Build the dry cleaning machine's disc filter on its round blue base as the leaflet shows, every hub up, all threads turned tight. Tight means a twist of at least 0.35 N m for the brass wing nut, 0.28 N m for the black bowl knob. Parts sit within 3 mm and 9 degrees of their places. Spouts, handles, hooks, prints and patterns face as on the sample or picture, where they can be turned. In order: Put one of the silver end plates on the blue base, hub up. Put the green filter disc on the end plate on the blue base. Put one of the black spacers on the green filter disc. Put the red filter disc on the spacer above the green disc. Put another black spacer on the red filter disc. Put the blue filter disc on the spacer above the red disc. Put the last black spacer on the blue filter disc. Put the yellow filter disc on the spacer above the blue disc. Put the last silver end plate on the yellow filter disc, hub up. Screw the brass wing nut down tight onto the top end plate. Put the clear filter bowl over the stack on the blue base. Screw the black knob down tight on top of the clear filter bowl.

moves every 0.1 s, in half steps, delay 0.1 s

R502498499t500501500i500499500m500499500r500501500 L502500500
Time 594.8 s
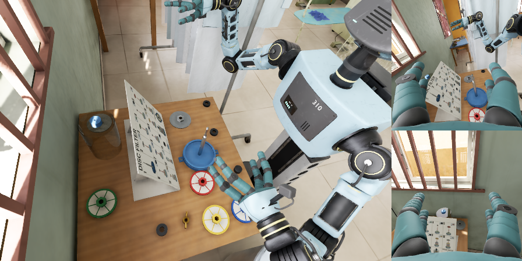C555 R496582435410507458458503591112t519434631i519566631m481566631r481434631e572649467 L543607305465507593591528532112t519566631i519434631m481434631r481566631e615657271

R499508489500500498500t500512500i500488500m500488500r500512500
R490522475503498495500
R477542453507498489500t500507500i500493500m500493500r500507500
R465560433508496484500t500509501i500485502m500485502r500515502 L502498499
R461572420511496480500t500502500i500498500m500498500r500502500
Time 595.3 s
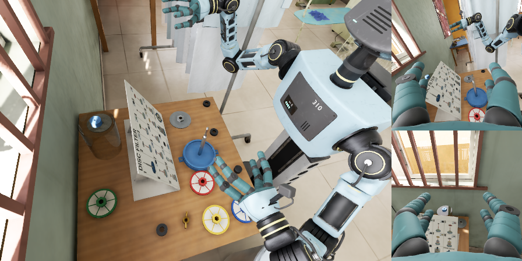C555 R493587429410512457457502590094t519445631i519555632m481555632r481445632e572649467 L543607305465507593591527532112t519566631i519434631m481434631r481566631e615657271

R458576413511496480500t500513501i500481501m500481501r500519501
R464578408512496478500t500499499i500501499m500501499r500499499e477488494
R468578405512494478500t500511500i500483500m500483500r500517500e470488486
R478576401512494478500t500493499i500509498m500509498r500491498e464488480
R487572398512494478500e459490475
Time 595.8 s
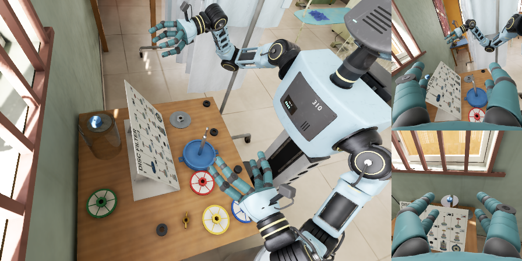C555 R485604410415529456455502589070t519455632i519542633m481542633r481458633e569647466 L543607305465507593591527532112t519566631i519434631m481434631r481566631e615657270

R501568393512494478500e455492466
R509564391512494478500e454496455
R518562389512494478500e452498444
R524558389514494479500e453502434
R529556388514494479500i500501500m500501500r500499500
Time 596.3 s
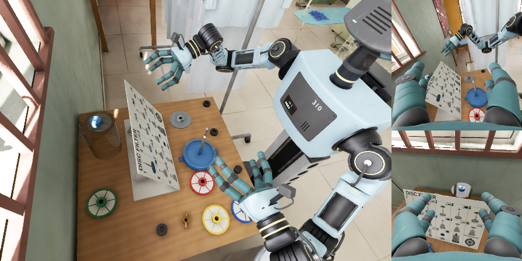C555 R486619387423546457452501588089t519447631i519552631m481552631r481448631e560646458 L543607305465507593591527532112t519566631i519434631m481434631r481566631e615657270

R529556388514494479500
R529554388511494480500
R528554391511494480500e470504416
R526548406511494482500e473498427
R523538425508496485500e476486448
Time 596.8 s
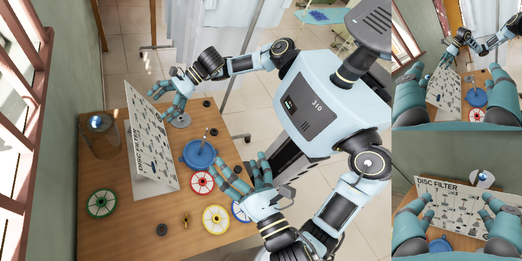C555 R491632363432561459448500586090t519447631i519553631m481553631r481447631e551646442 L543607305465507593591527532112t519566631i519434631m481434631r481566631e615657270

R516524453504498491500e481482477
hold
R503502495500498498500
hold
hold
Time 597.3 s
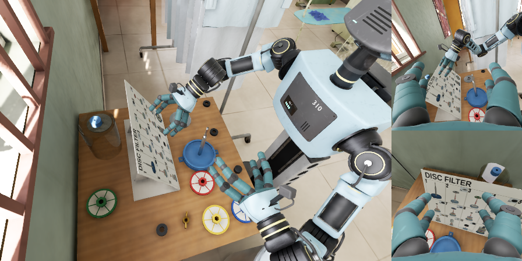C555 R494636355436566461447500585090t519447631i519553631m481553631r481447631e548644436 L543607305465507593591527532112t519566631i519434631m481434631r481566631e615657270

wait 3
R503498503
hold
R503498503
hold
hold
B500500499
B499501492
B498503480
